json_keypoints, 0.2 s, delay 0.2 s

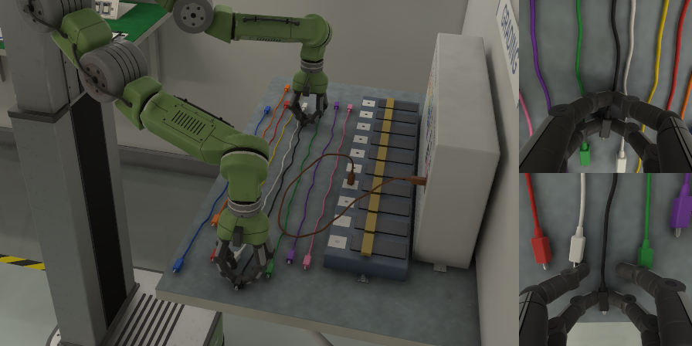R 409 -322 16, 0 -1 -100, 100 0 0, 28, tips 18 -25 147, 18 19 147, -18 8 146, -18 -14 146. L 424 314 16, 0 1 -100, -100 1 0, 0, tips 18 11 144, 18 3 143, -18 -10 145, -18 12 146. Base. Camera 627 -1163 816, -19 81 -55, 97 23 2
{"right": {"points": [409.7, -321.7, 136.4, 385.2, -322.3, 16.5, 433.4, -322.5, 16.4], "thumb": [17.9, -24.8, 147.2], "index": [18.4, 19.4, 146.6], "middle": [-18.4, 7.8, 145.7], "ring": [-18.4, -13.8, 145.9]}, "left": {"points": [424.2, 312.5, 136.2, 413.7, 313.7, 16.3, 433.7, 313.4, 16.2], "thumb": [18.1, 11.4, 144.1], "index": [18.4, 2.7, 143.4], "middle": [-18.4, -9.7, 144.7], "ring": [-18.4, 12.0, 145.8]}, "base": [0.0, 0.0, 0.000]}

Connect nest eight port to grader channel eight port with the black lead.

{"right": {"points": [409.6, -321.6, 136.2, 384.6, -322.2, 16.2, 434.2, -322.4, 16.1], "thumb": [17.8, -25.9, 147.5], "index": [18.4, 19.1, 146.5], "middle": [-18.4, -42.2, 98.8], "ring": [-18.4, 37.7, 100.3]}, "left": {"points": [424.3, 312.5, 136.1, 410.8, 313.8, 16.2, 437.0, 313.4, 16.1], "thumb": [18.1, 19.4, 146.1], "index": [18.4, -9.2, 144.3], "middle": [-18.4, 39.0, 101.8], "ring": [-18.4, -40.2, 99.4]}, "base": [0.1, -0.1, 0.000]}
